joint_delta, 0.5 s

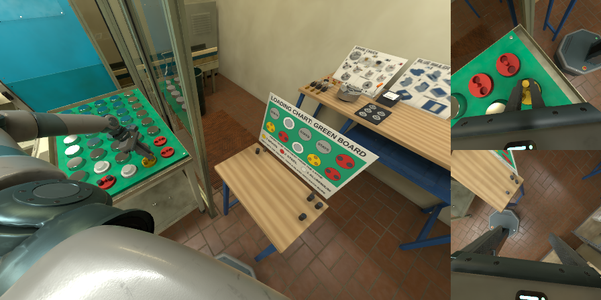R joints 130 75 -95 139 -57 104 -113, 333 -358 485, 0 0 -100, 0 -100 0, 128. L joints 44 87 -81 85 119 -45 -79, 432 635 78, 21 -31 -93, -84 -54 -1, 19. Torso joints 942. Base. Head 25 50. Camera 124 34 762, 58 27 -77, 42 -91 0

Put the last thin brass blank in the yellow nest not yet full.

L490488496486508511487481 B500500500
